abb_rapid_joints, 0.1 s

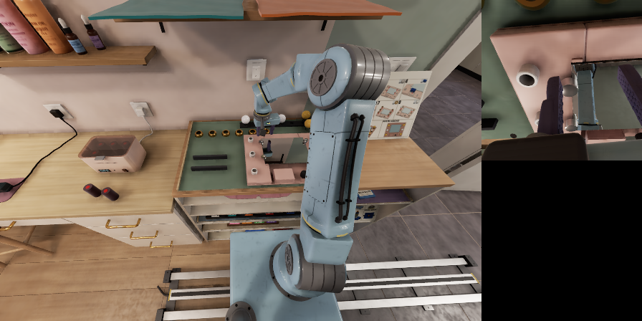R joints 7 31 21 100 -30 61 -5, 563 72 77, 0 0 -100, 14 -99 0, 51. Torso joints 435. Base. Camera 15 181 576, 62 -3 -79, -4 -100 0
MoveAbsJ [7.1,30.6,21.4,99.6,-29.7,61.2,-4.7], vmax, fine, tool0;
g_MoveTo 50.8;
Set_torso [435.2];
Set_base [0.0,0.0,0.0];

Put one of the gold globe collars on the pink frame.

MoveAbsJ [2.6,37.1,20.4,89.3,-32.3,65.9,-4.9], vmax, fine, tool0;
